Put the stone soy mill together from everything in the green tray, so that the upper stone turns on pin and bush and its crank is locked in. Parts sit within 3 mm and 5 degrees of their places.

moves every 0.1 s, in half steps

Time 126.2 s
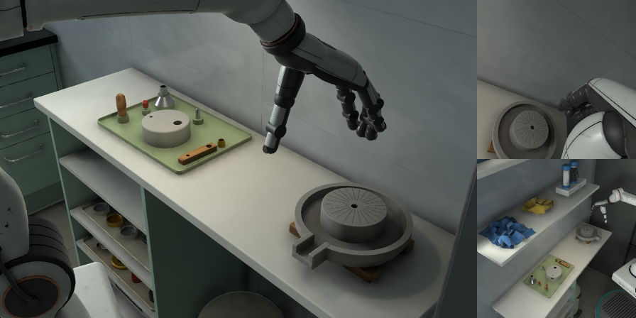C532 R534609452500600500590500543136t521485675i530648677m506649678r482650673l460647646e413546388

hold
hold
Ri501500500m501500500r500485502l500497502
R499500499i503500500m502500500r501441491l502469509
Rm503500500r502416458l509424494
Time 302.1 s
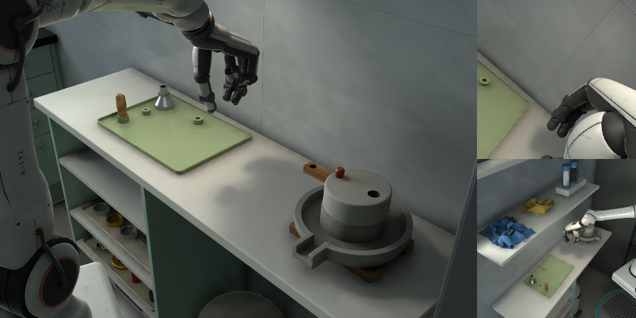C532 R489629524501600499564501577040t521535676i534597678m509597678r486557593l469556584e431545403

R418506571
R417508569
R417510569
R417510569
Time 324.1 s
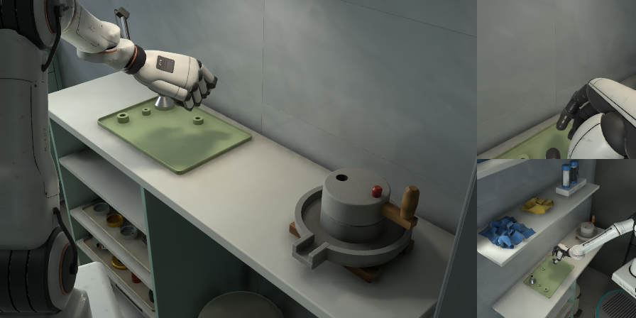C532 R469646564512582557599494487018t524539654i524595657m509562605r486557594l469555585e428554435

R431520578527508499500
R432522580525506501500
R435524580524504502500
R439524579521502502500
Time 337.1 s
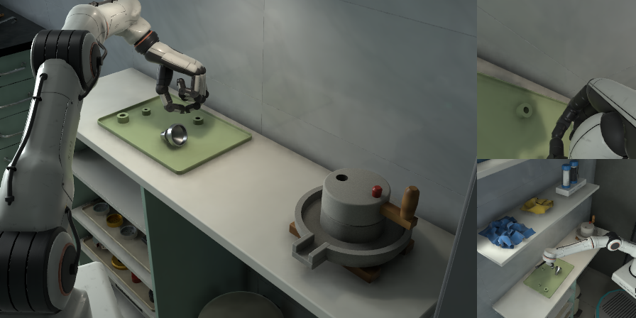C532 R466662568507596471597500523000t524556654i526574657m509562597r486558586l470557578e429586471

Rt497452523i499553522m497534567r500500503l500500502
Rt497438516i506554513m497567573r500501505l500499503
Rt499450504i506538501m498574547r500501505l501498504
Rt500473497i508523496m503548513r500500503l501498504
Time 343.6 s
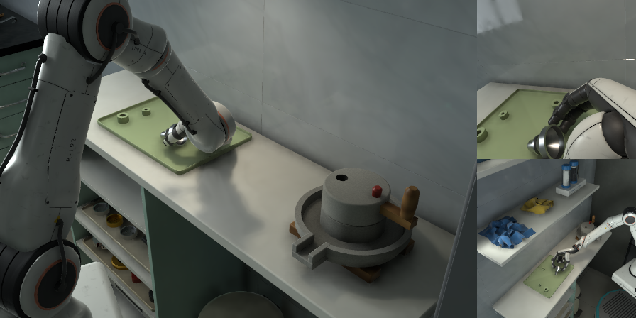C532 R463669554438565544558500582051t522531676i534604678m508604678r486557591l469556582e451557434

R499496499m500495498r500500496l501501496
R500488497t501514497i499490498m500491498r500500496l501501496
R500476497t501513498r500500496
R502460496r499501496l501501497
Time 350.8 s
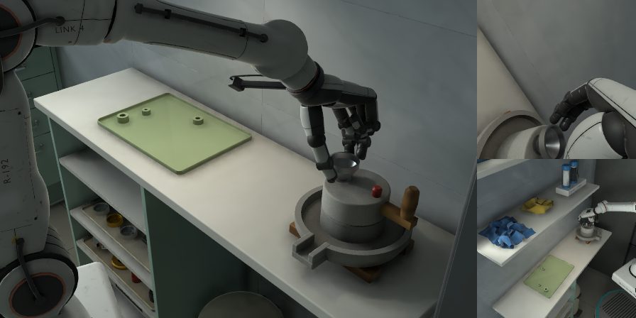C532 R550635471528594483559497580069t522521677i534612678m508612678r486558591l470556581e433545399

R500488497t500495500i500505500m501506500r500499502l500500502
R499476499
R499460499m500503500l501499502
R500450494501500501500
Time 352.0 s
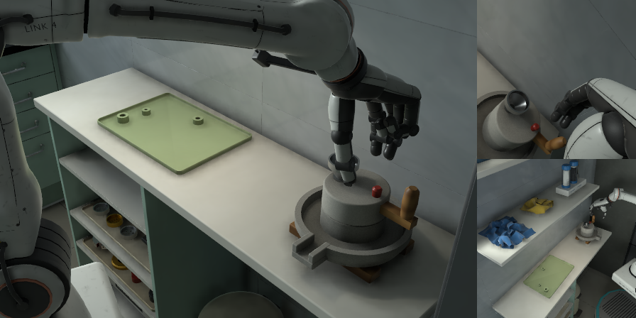C532 R555618442513599493567496574079t521516677i534617678m509617678r486557594l470555585e428544395

R516506397509510516500
R516508403507510516500
R511508421504508513500
R508508438503506509500
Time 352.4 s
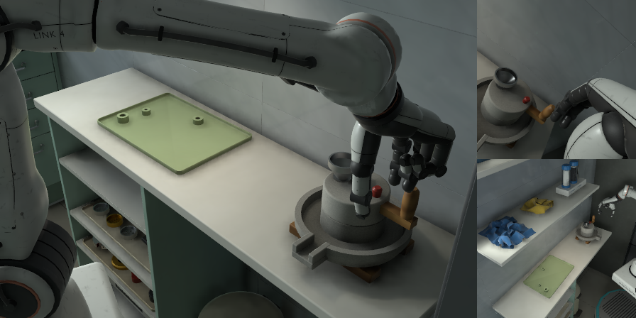C532 R557619424503600500571498570079t521516677i534617678m509617678r486557594l470555585e433545395

R501506458
R497502473
R496500487499500501500
hold
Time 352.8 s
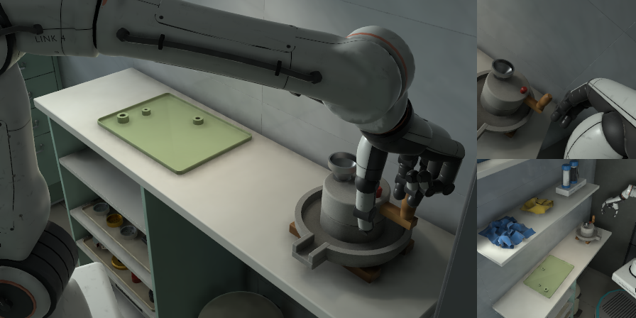C532 R557619416501600501573499569079t521516677i534617678m509617678r486557594l470555585e434545395

hold
hold
hold
hold
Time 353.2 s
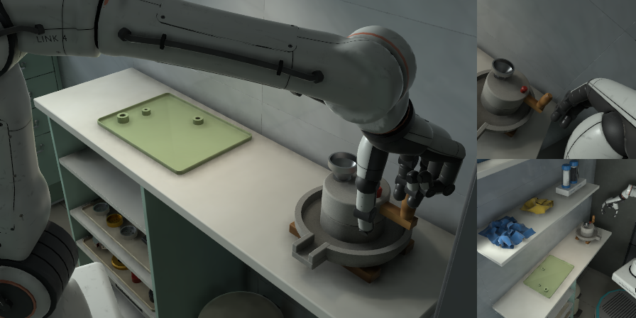C532 R557620416500600501573499569079t521516677i534617678m509617678r486557594l470555585e434545395

hold
hold
hold
hold
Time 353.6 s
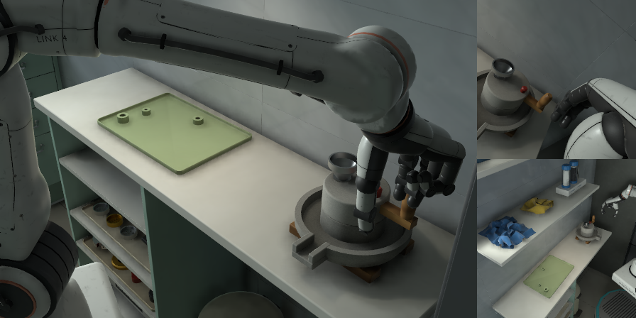C532 R557620416500600501573499569079t521516677i534617678m509617678r486557594l470555585e434545395

hold
hold
hold
hold
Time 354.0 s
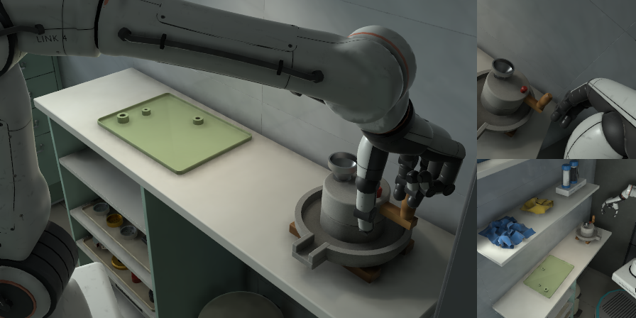C532 R557620416500600501573499569079t521516677i534617678m509617678r486557594l470555585e434545395

done
